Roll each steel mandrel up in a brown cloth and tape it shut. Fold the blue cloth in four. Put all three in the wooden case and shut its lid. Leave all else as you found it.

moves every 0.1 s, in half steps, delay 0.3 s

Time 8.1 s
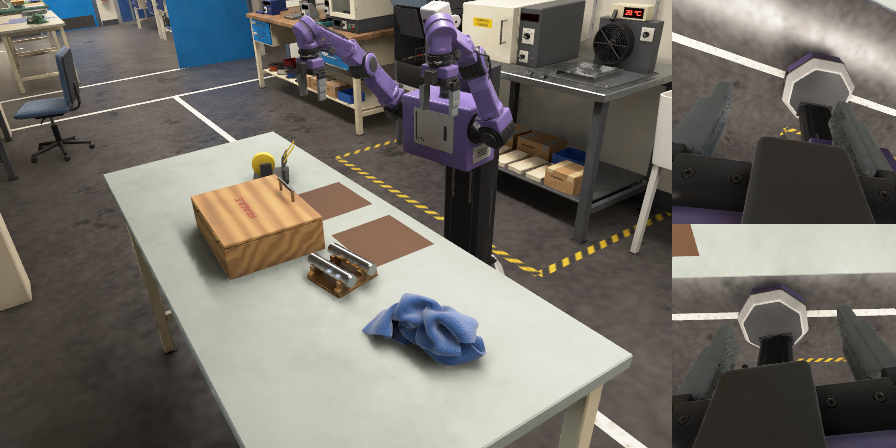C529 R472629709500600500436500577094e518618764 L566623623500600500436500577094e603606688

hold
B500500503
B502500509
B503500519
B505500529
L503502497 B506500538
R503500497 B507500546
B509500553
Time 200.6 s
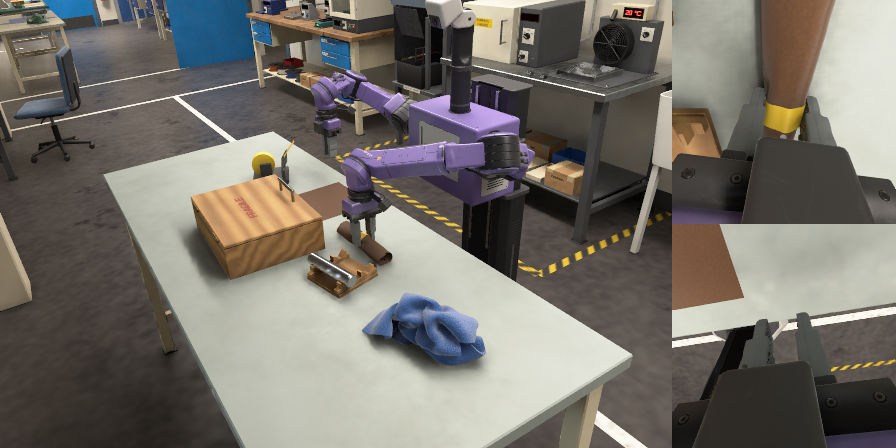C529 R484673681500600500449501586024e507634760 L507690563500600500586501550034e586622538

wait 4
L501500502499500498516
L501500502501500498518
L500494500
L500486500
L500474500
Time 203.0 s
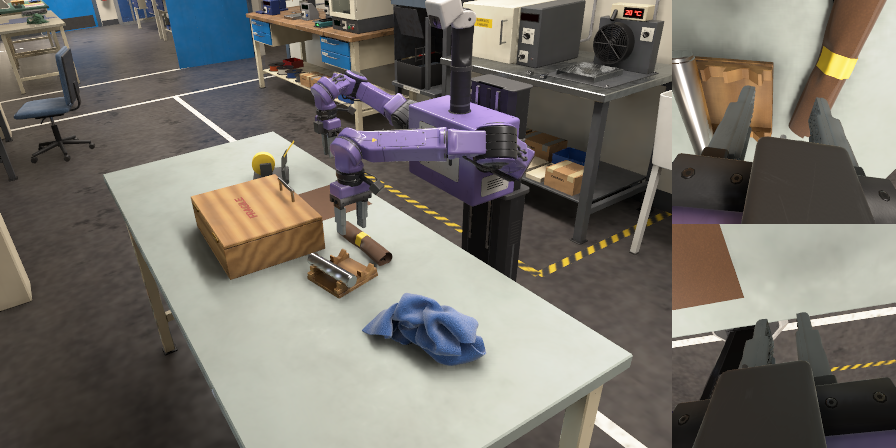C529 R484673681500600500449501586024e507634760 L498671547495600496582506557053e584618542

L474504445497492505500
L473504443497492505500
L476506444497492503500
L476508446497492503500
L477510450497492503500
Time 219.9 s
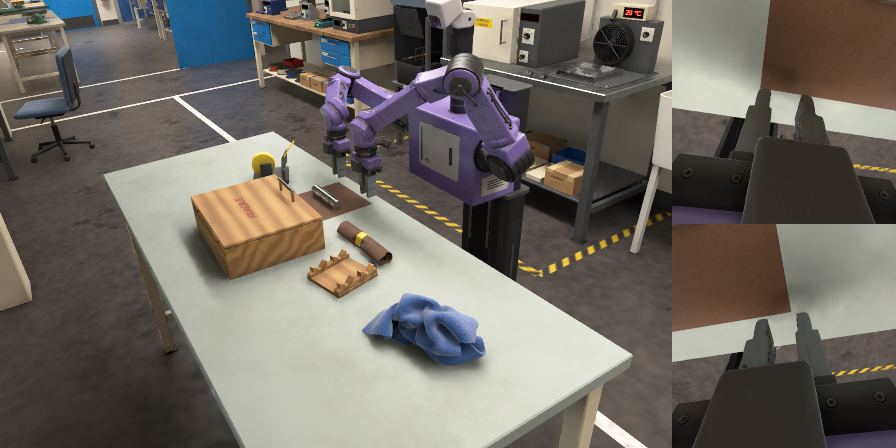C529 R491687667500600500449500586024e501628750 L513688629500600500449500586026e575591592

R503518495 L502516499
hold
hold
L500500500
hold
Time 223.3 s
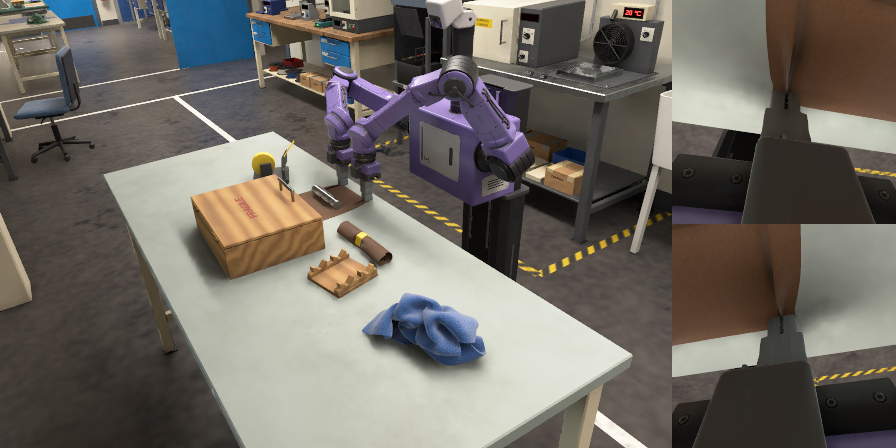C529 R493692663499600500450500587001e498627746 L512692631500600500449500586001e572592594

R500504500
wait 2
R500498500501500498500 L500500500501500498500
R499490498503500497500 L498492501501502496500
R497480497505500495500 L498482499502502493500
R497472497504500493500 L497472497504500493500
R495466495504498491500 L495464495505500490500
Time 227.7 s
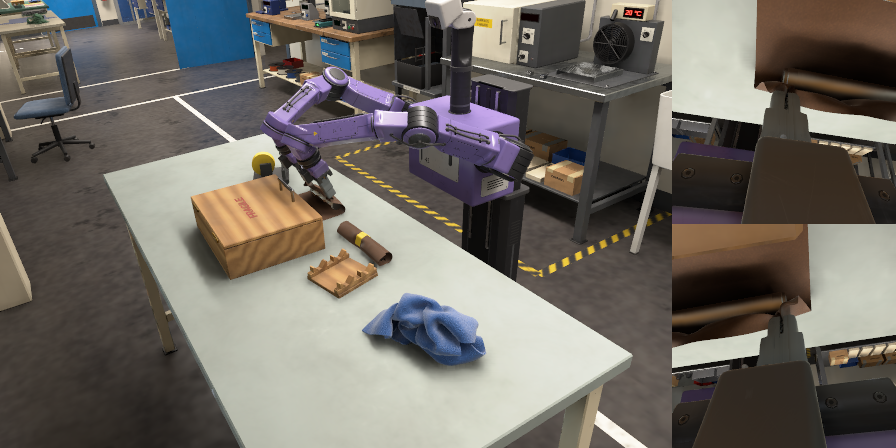C529 R467679646535592520449500586004e489619707 L484679615534592520450500586004e548621589

R488506495496500507500 L491506492496500507500
R488506495494500508500e495510510 L489506491494500508500
R488506495495500510500 L489508491495500510500
R486508496495500510500 L489508491495500510500
R486508496495500510500 L489508491495500510500
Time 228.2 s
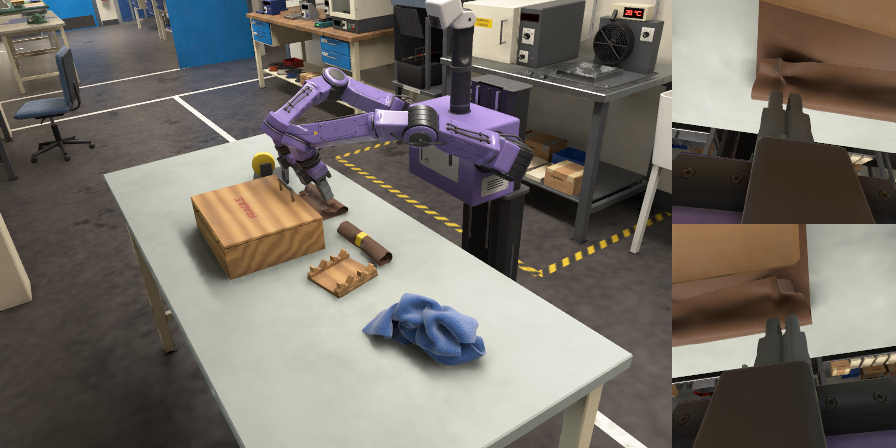C529 R464680645530594517449500586005e489620708 L482680614530594517450500586005e548620589

R486508496495500510500 L488506489493500512500
R486506496495500510505 L489504491493500512505
R486504496495500510500 L491504490495500510500
R486504496495500510505 L491504490495500510505e502492493
R486504496495500510500 L489504491496500507500
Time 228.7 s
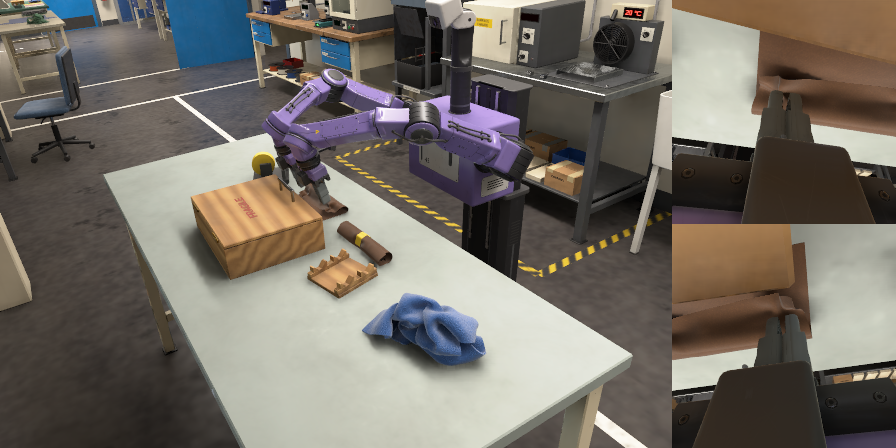C529 R461682644523596514450500586010e488621710 L480682612522597513450500586010e550618589

R488504495494500508505 L489502491496500507505
R489502497494500508500 L491502492496500507500
R491500498494500508503 L493500491495500510503
R494492500495500510500 L496494495495500510500
R498486499493500512500 L499486496493500512500
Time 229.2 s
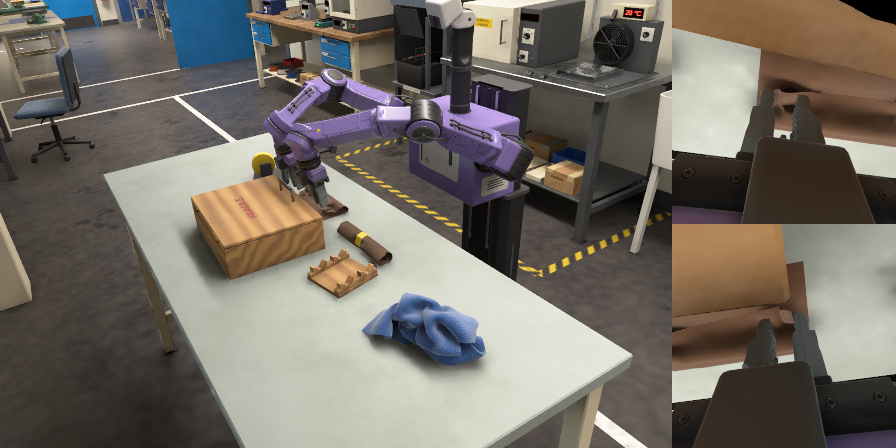C529 R458683643516598510450500586020e488621712 L478683610516598510450500586020e550617588

R498476501493500512500 L501476498493500512500
R501470502493500512503e507492525 L501468498493500512503
R501468502495500510500e506494521 L502468499495500510500
R501474502496500507500 L502474499496500507500
hold
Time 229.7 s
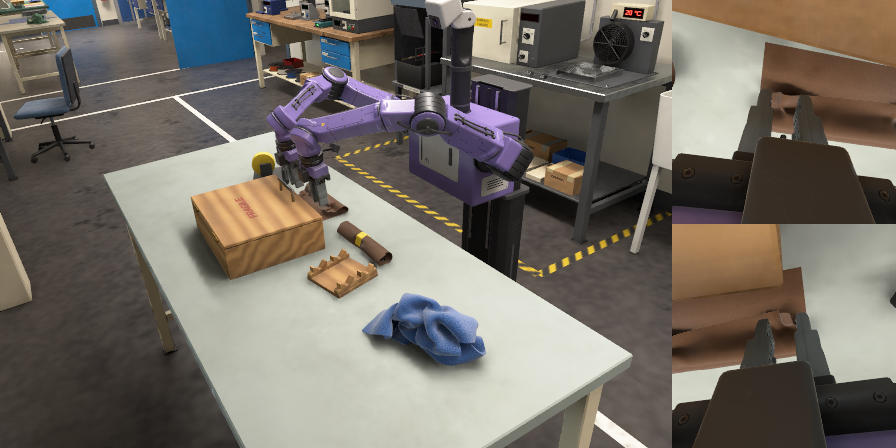C529 R457680643508600505449500586026e489620716 L477679609508600505450500586026e554611588

L500494500499500502500
R500498500 L500498500
hold
hold
R501496504499498502500 L501500502500502500500
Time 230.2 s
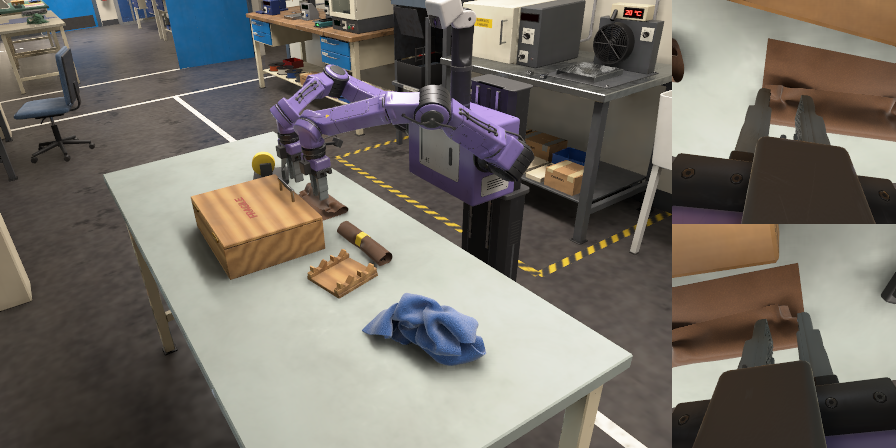C529 R457676643505600503449500586026e490619718 L477676609504600503450500586026e556608588

R501490510499494504500 L501500504500504500500
R502482520498486509500 L504500507500510500500
R501476531497480511500 L505500511500516500503
R501468539496472516500 L509500516499522502500
R501462546497468518500 L510500520499526502500
R500456552497464520500 L511500524499532502500
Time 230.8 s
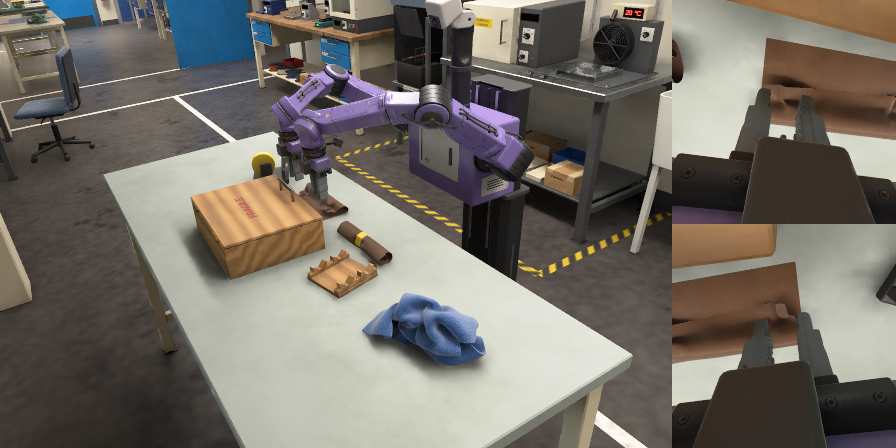C529 R457674646501600502445499584026e491619722 L478676609504600503453500588026e556608588

R502454558496462522500 L512500526501536502500
R502454560496460522500 L512500528501538502500
R502456560498458521500e523532574 L511500530501540502504
R502460560500460521500 L513500532499544502500
R502466558500462521500 L514502534499546502500e500500494
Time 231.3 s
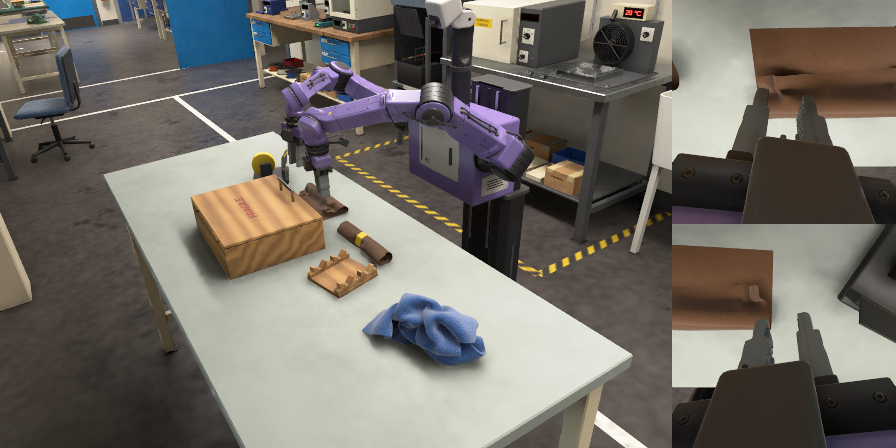C529 R457666656487599497427492568026e496620737 L480676614503600501473500596029e557606589

R503474553502466520500 L514502534501546502500
R503480547503468518500 L514502535501548502504
R502488543506472515500 L514500535501548502500
R501492541508474514500 L516500533501546502500
R499496542509476516500 L516502533501544502500
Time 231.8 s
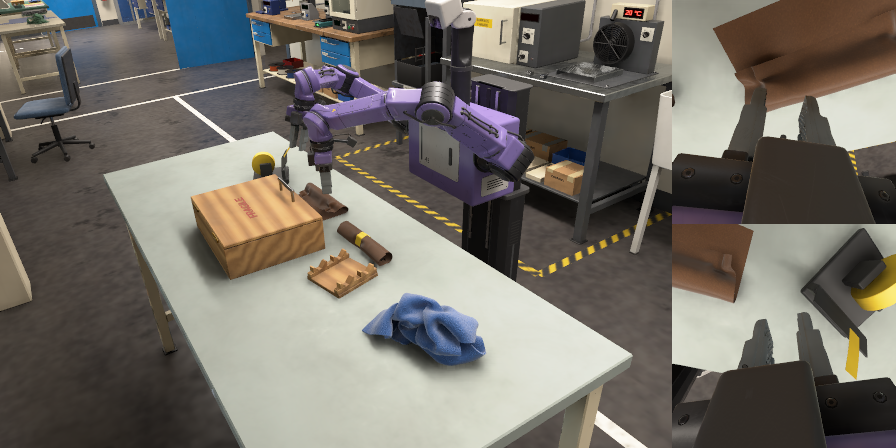C529 R458658669473596491413480544026e501628751 L483677621502600500506500600037e557606588

R501496541511478518500 L513502532501544502503
R499496542512478520500 L513502530500542500500
R499496542514478521500 L512502528500540500500
R499496542514480521500 L514504527500538500500
R499496540514480521500 L514506527500538500503
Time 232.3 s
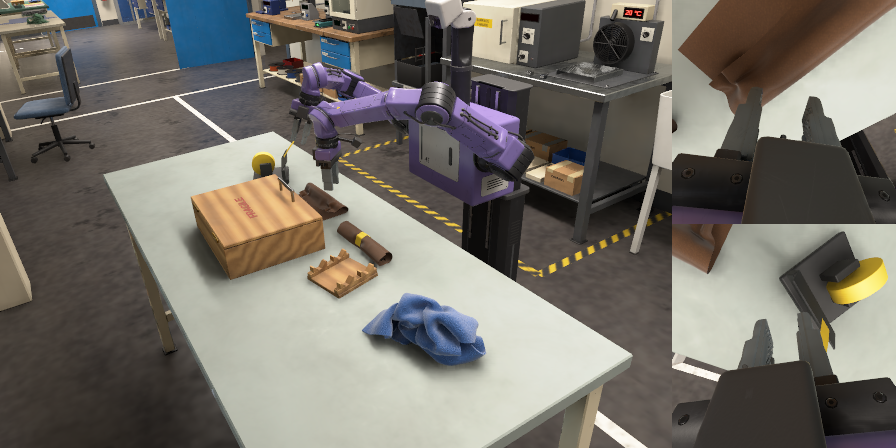C529 R458657678463593490409467526026e505634758 L486677628500600500539500592040e557606588

R500496537514480521500 L514508527500540500500e493512496
R500498535514482521500 L513512530500542500500e490514495
R499498534512484520500 L512516528500542500500e490514495
R500498529511486518500 L512518528500540500503e491512498
R501498525511488516500 L513520525500536500500e491512498
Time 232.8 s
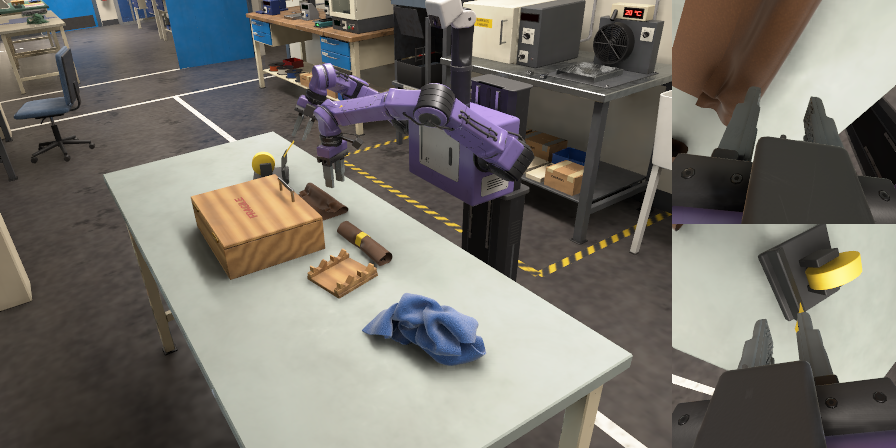C529 R458656686450587493413451507026e510642764 L488678634500600500565500576043e556608588

R500496521510490514500 L510520522500532500500
R500498515507492510500 L509520516500524500500
R499498511504494507500 L505520511500518500500
L501522504
L496524499
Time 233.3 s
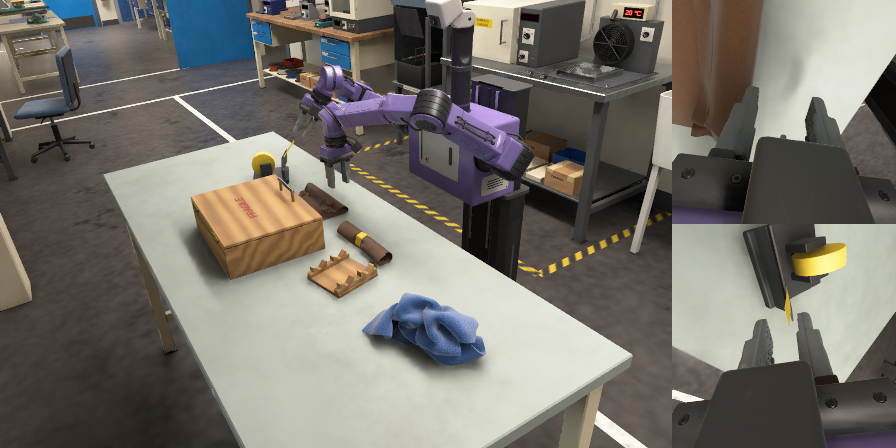C529 R458655692441580494420440495026e514648768 L491682640500600500583500556046e554611587

L493524496
L490520495
L488510493
L487502491
L487492491
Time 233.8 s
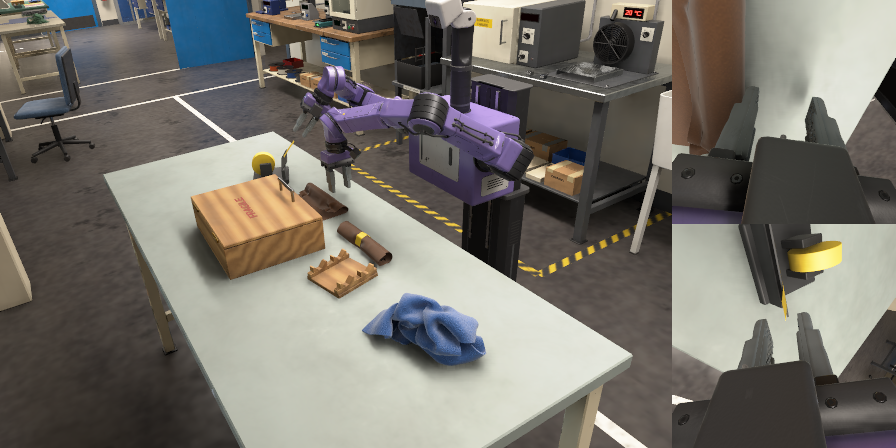C529 R458655693439579494421439493026e514649768 L490687640500600500586500551046e552613588

L489486491
L490484493
L488484493
L485486492
L485490490
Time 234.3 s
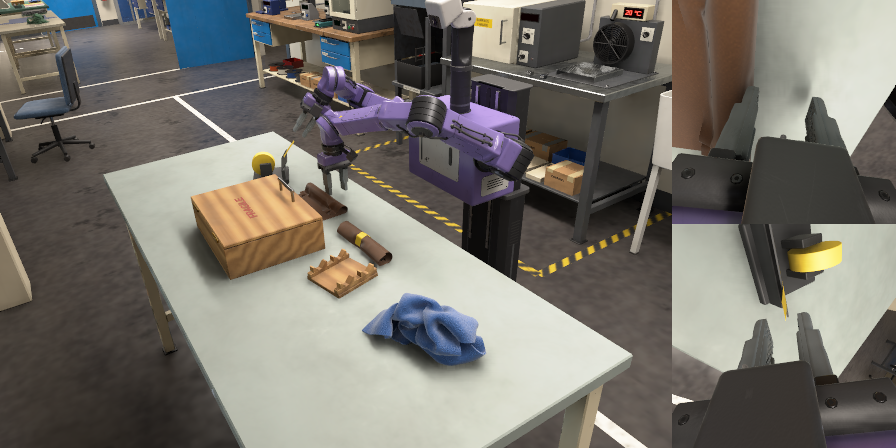C529 R458655693439579494421439493026e514649768 L488686639500600500586500551046e552614588

L485494490
L483496490
L482498488
L482500488
L482504488
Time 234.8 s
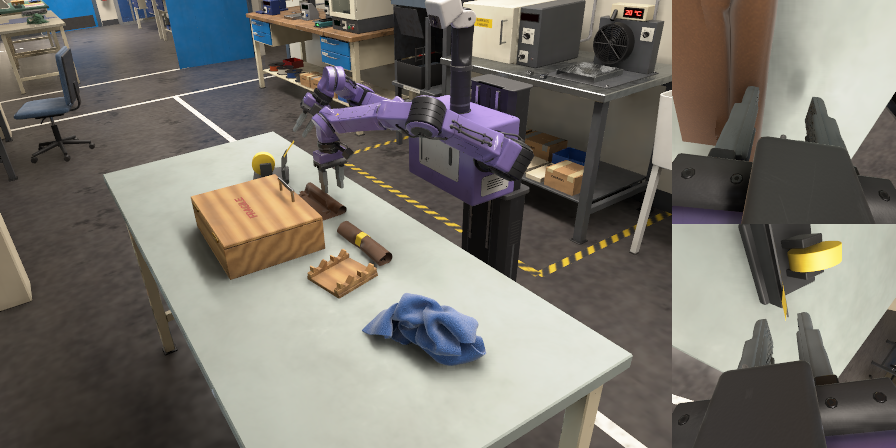C529 R458655693439579494421439493026e514649768 L485684637500600500586500551046e551614588

L483506490
L485510490
L485512492
L488516493
L490518495
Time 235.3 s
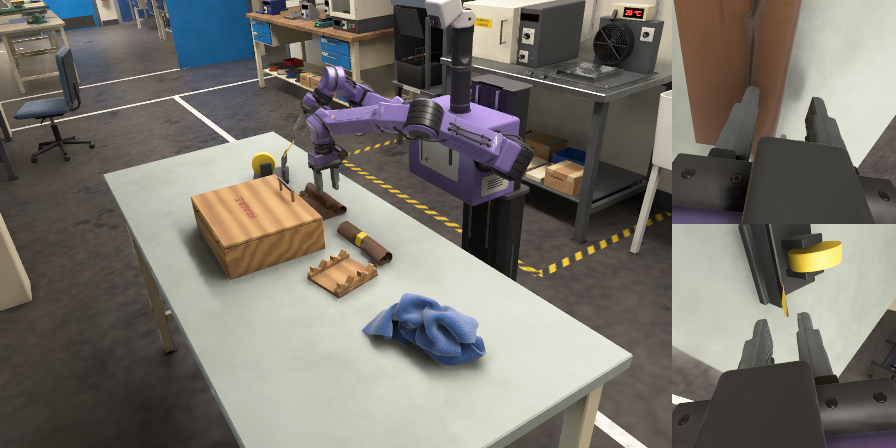C529 R458655693439579494421439493026e514649768 L481685635500600500586500551046e550617589

L495518495e494516493
L497516497
L498514499
L500512500500500500495
L498508499
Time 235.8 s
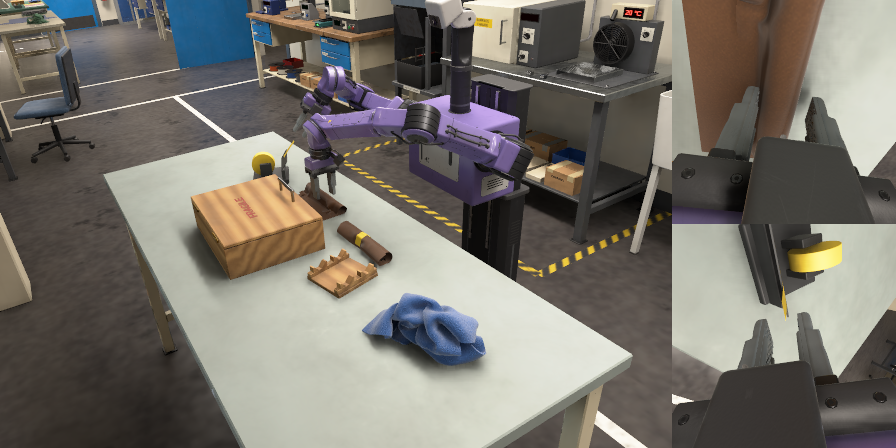C529 R458655693439579494421439493026e514649768 L478688633500600500586500551046e548620589

L497504497500500500496
L495500497
L495500497
hold
hold
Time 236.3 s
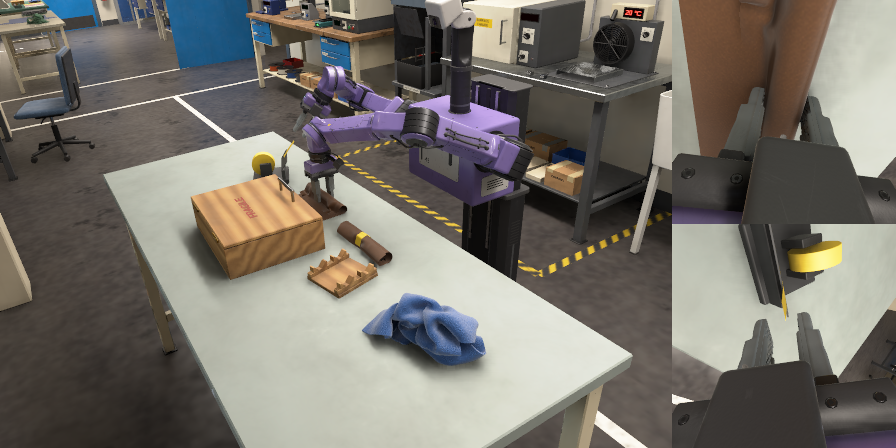C529 R458655693439579494421439493026e514649768 L478690633500600500586500551037e548621589

hold
L500500500501500502463
hold
hold
hold
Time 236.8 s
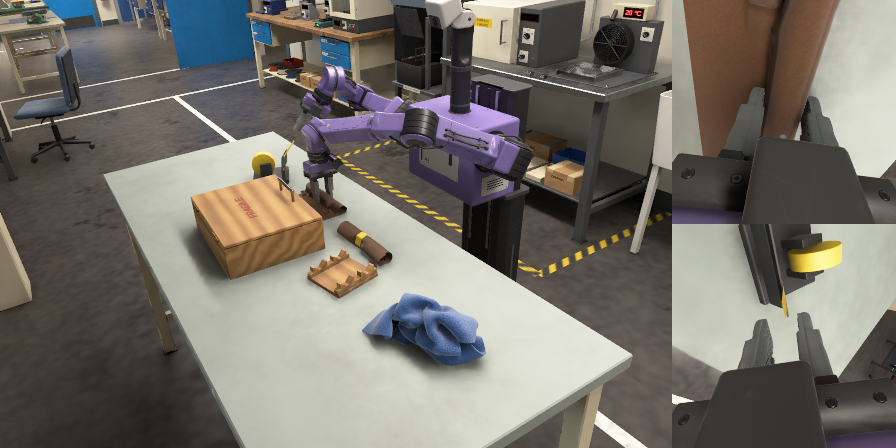C529 R458655693439579494421439493026e514649768 L477690633500600500586500551034e548621589

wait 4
L502496499501500498500
L504494499
L507488496503500495500
L511482495504502493500
L515476494507502490500
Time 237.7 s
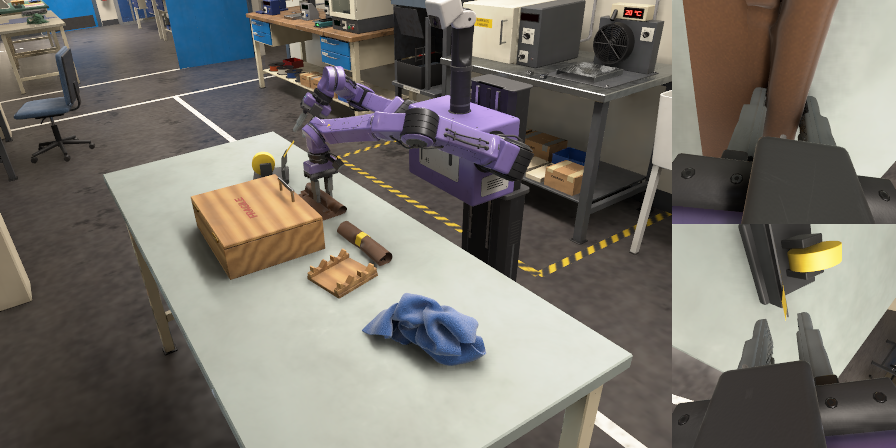C529 R458655693439579494421439493026e514649768 L477690633500600500586500551033e548621589

L515472496509500487500
L517468495509500487500
L517470493506500486500
L519476493506500486500
L523482491508500485500
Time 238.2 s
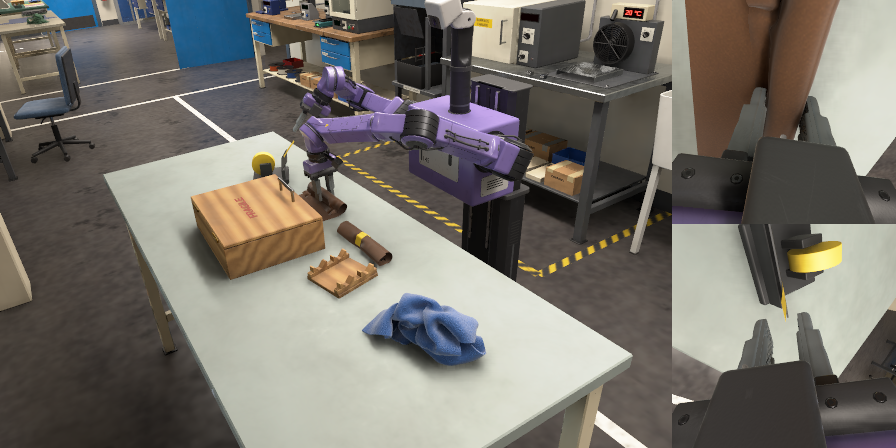C529 R457655693439579494421439493026e514649768 L480687632507600505586491550033e548622587

L524484489510500483500
L527484486511500480500
L531486483513500480500
L533486484512500478500
L535486484512500478500
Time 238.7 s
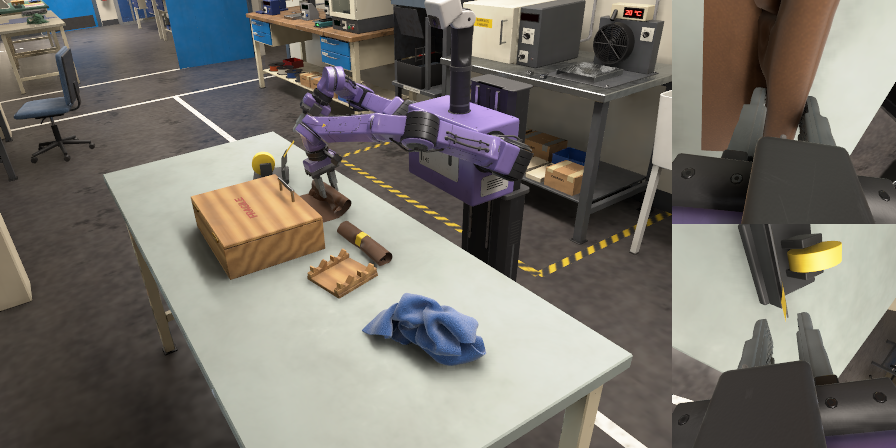C529 R457655693439579494421439493026e514649768 L484684630519598511584478549033e548623585

L534486482512500478500
L534486482512500478500
L534486482512500478500
L532486482512500478500
L531488485511502480500
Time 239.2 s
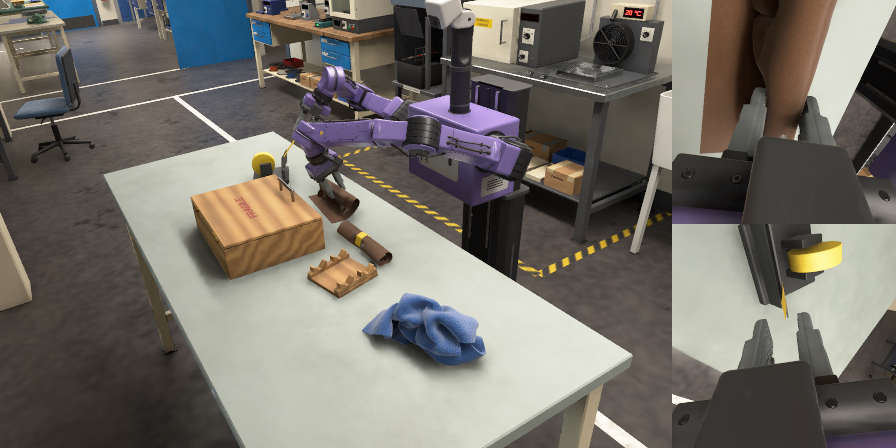C529 R457655693439579494421439493026e514649768 L491682626534592520579460546033e548624580

L527488486510502483500
L524490489508500485500
L516490491505500488500
L511492495504500491500
L507492496
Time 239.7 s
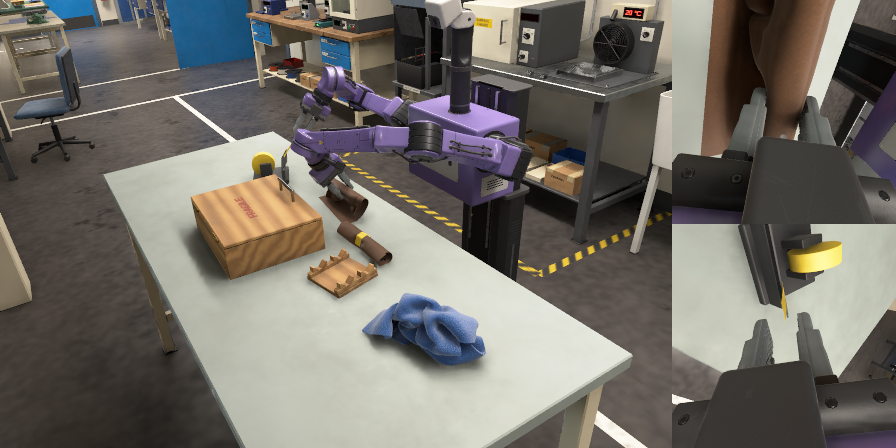C529 R457655693439579494421439493026e514649768 L497680623547584528573445542033e549626576

hold
hold
hold
hold
hold
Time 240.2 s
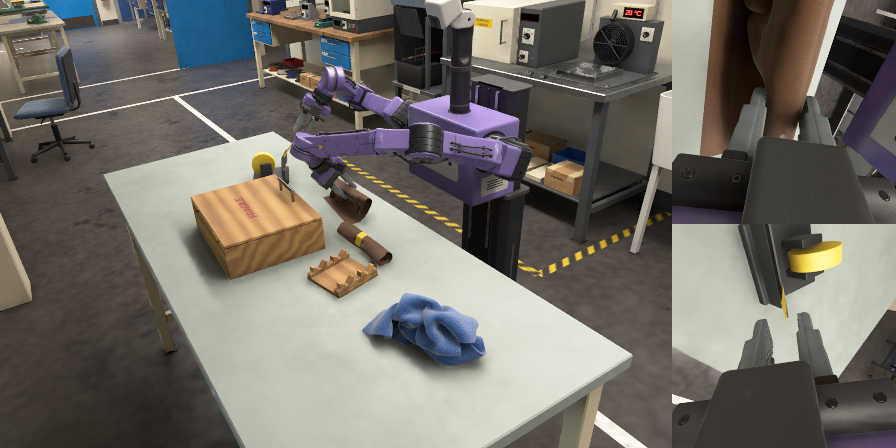C529 R458655693439579494421439493026e514649768 L499680622551581529570441541033e549626575

hold
L502496501
hold
hold
L502494499
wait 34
L505494503505500495500
L509496504507500490500
L517496508511500480500
L522498512515500473500
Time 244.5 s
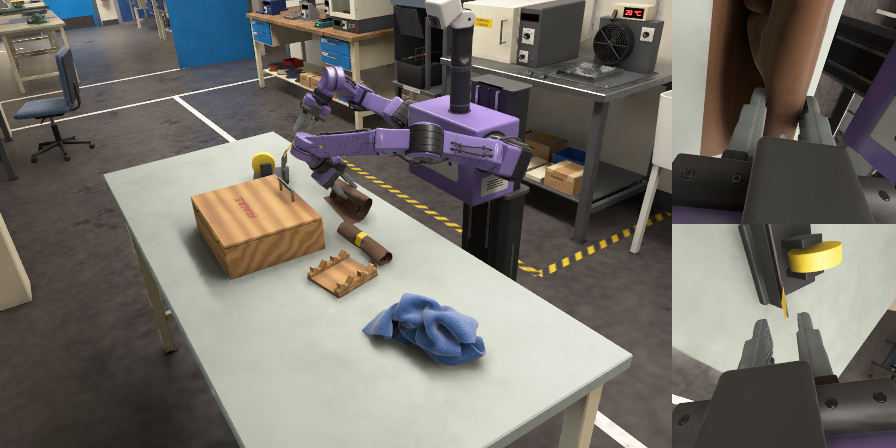C529 R457655693439579494421439493026e514649768 L499680622551580530570441541033e549626575

L525496516520500467500
L528498517521500465500
L527496515521500465500
L527496513520500467500
L522496512515500473500
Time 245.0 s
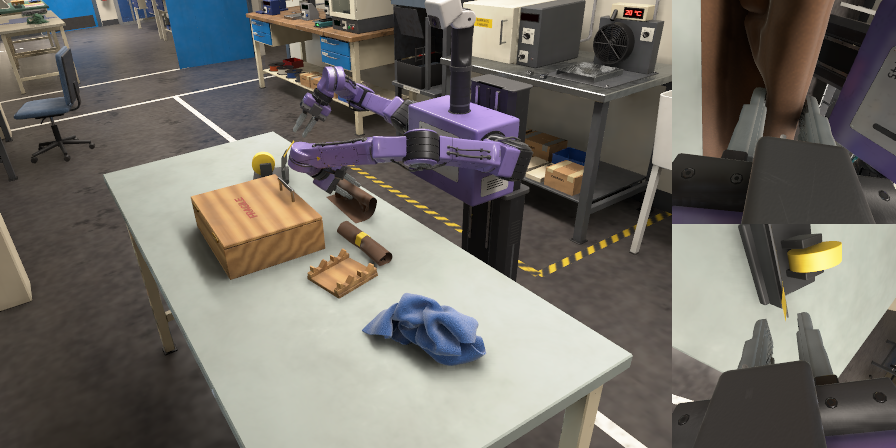C529 R457655693439579494421439493026e514649768 L503680624565565539556424533033e546632577

L517496510511500480500
L510496505507500488500
hold
hold
hold
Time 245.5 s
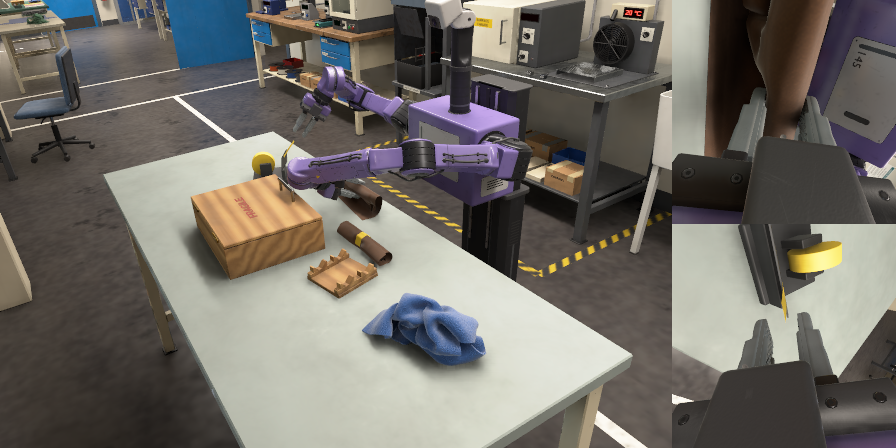C529 R457655693439579494421439493026e514649768 L507680626576548545541412524033e544638577

hold
L507496504e502504491
L512496507
L520494511
L525494514
L530494516500500500500
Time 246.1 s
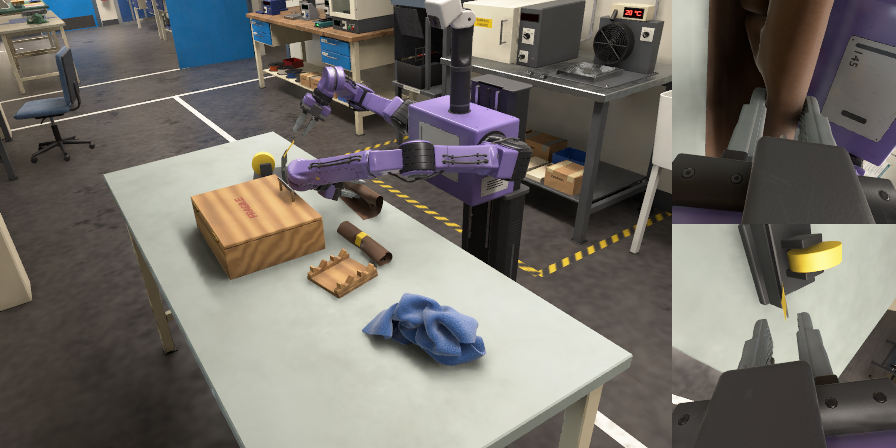C529 R457655693439579494421439493026e514649768 L508681627576547545541412524033e545639576

L530496516
L525496514498500501500
L519496509
L510498505499500502500
L502502501
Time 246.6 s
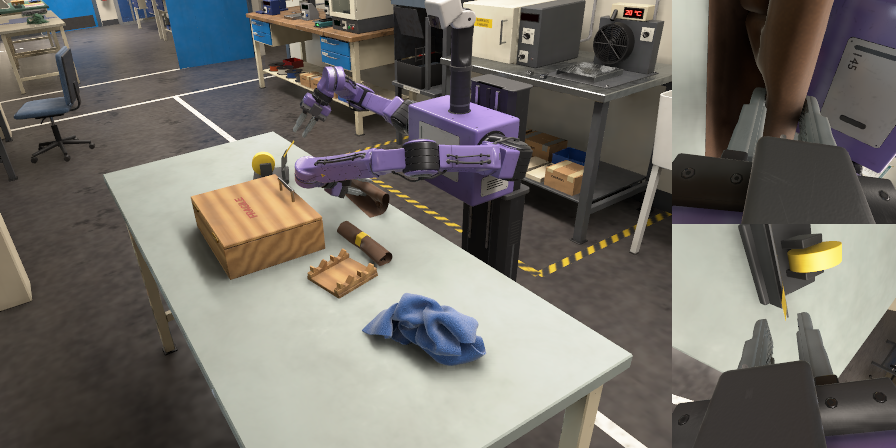C529 R458655693439579494421439493026e514649768 L513680630576548545541412524033e547636573

L498506499499500504500
L497512497497500505500
L495512495495500505500
L495512495496500507500
L492510494496500507500
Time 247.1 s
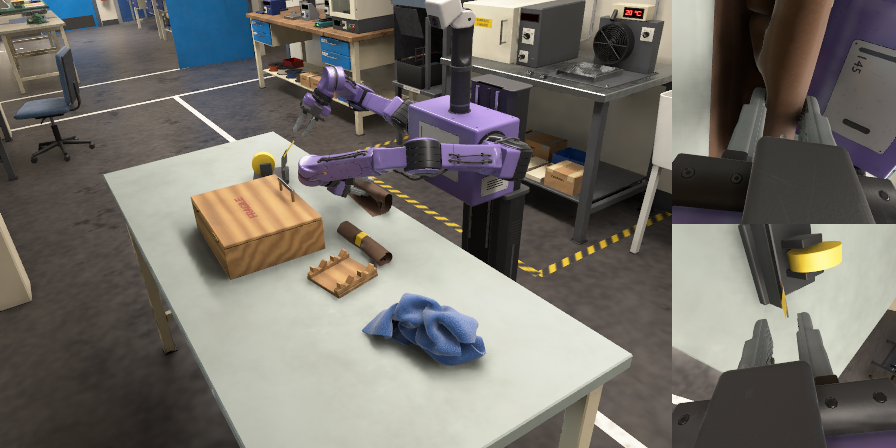C529 R457655693439579494421439493026e514649768 L514682631574551544544414526033e547635572

L493508496496500507500
L492506494495500510500
L492504494493500512500
L492502494493500512500
L492502494493500512500
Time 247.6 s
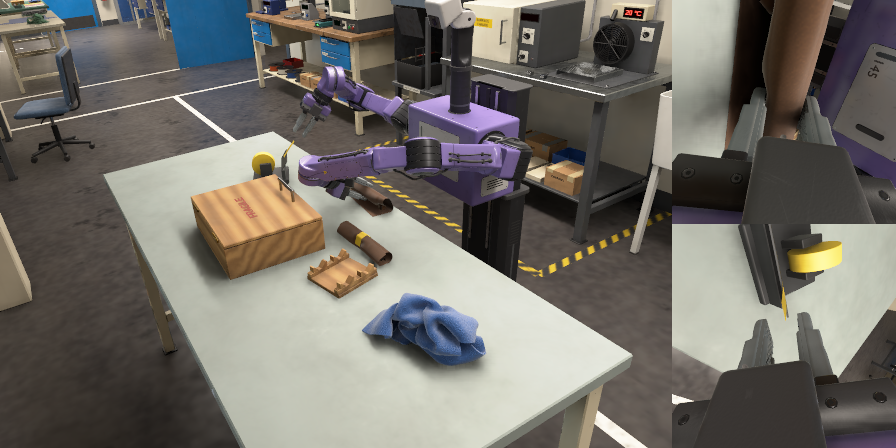C529 R457655693439579494421439493026e514649768 L512685630571557541549418529033e547634572

L495502495492500515500
L495502495490500515500
L495502495489500520500
L495502495488500522500
L495502495487500527500
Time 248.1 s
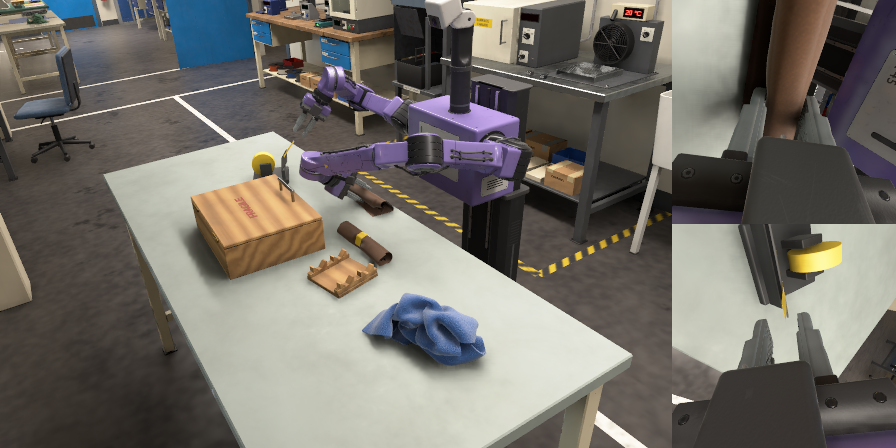C529 R457655693439579494421439493026e514649768 L510687628564567537558426534033e549631571

L493502496484500530500
L493500496484500530500e520468490
L493500496483500528500
L495498495488500522500
L496496495490500515500
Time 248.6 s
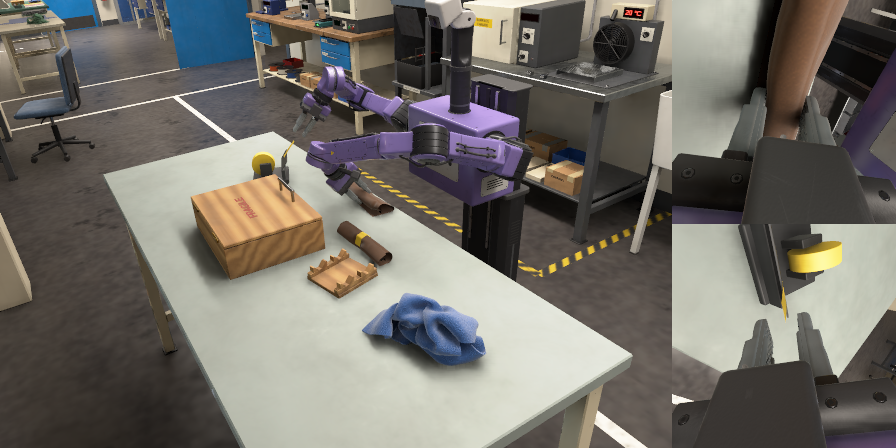C529 R458655693439579494421439493026e514649768 L509688628549583528572444541033e552624570

hold
hold
L500496500501500502500
hold
hold
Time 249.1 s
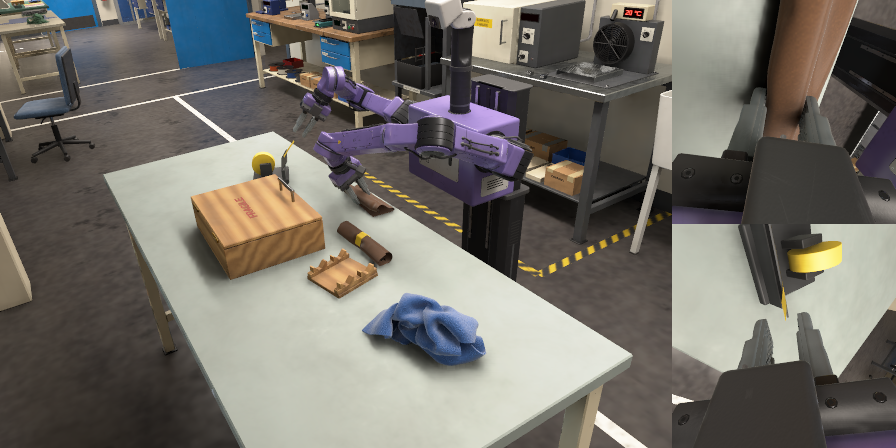C529 R458655693439579494421439493026e514649768 L508689627539589522577455545033e555620569

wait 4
L502494501
L507494502498498501500
L509494504
L512494505
L512494507
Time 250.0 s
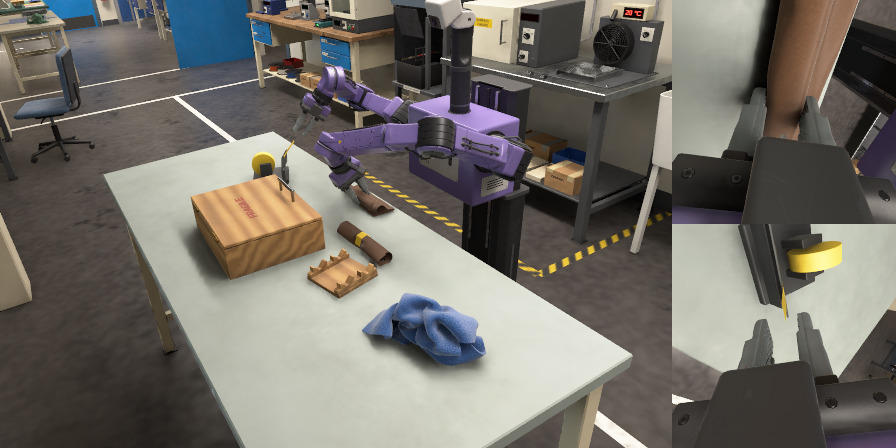C529 R457655693439579494421439493026e514649768 L508689627538590522578456545033e555620569

L512496505
L507496504
L505498503
L503500503
L504502501
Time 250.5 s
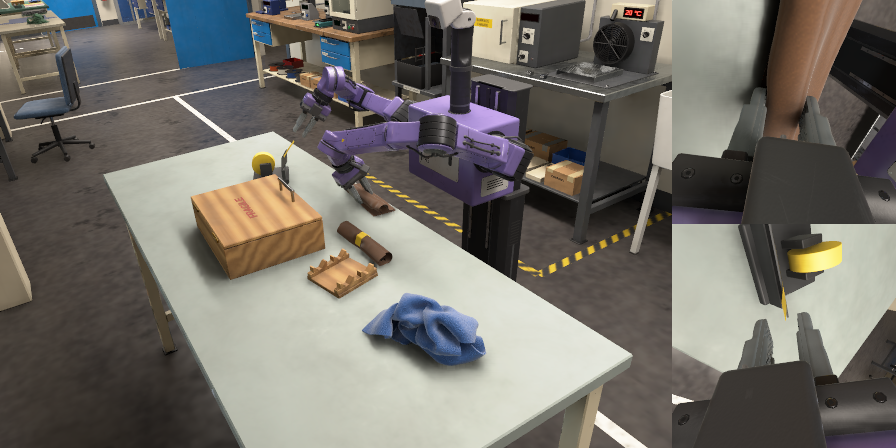C529 R458655693439579494421439493026e514649768 L510689628537590522578457546033e556619568

L502502501
L502504499
hold
hold
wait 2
L497504497
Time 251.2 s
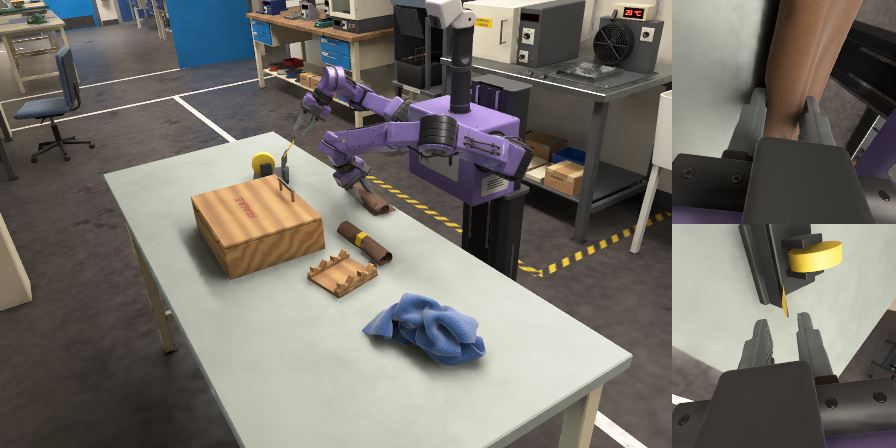C529 R458655693439579494421439493026e514649768 L511689629537590522577456546033e556619568

L492504494
L487504491
L480504487
L475504484
L472504481
L471504479
L469504480e488518503
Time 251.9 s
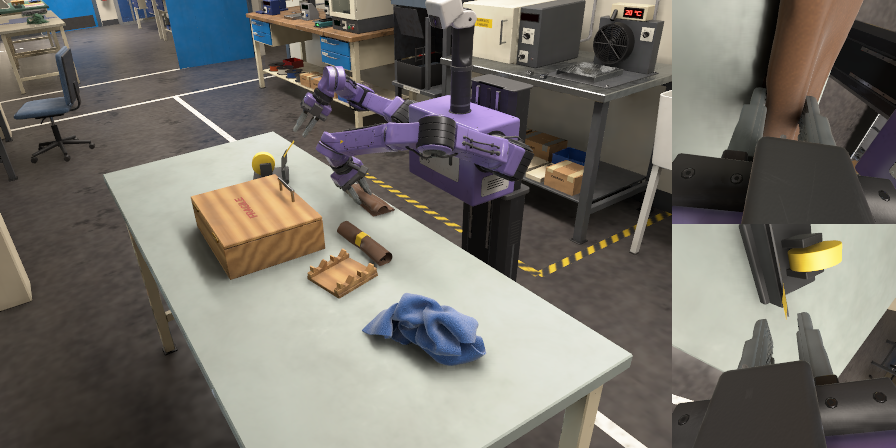C529 R458655693439579494421439493026e514649768 L508689627538590523577456545033e555620569

L469504480
L470504482
L472504481
L475504484
L477504486
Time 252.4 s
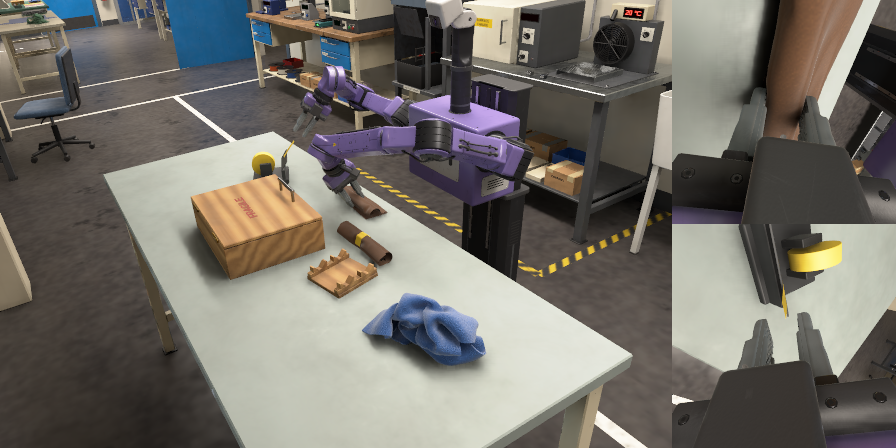C529 R458655693439579494421439493026e514649768 L502689624538590523577456545033e552623570

L482504488
L487504491
hold
hold
hold
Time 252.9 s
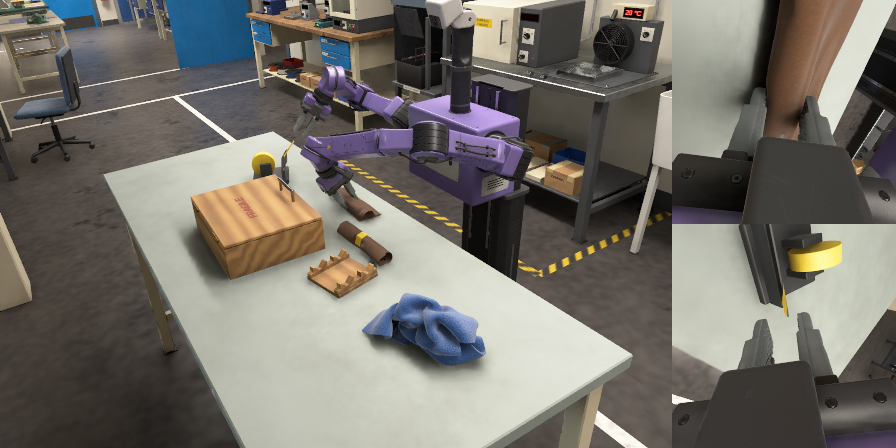C529 R458655693439579494421439493026e514649768 L498689621538590523577456546033e551625572

L497502497498500501500
L497500497497500503500
L497498497495500505500
L499494496495500505500
L499494496495500505500
L499492498495500505500
hold
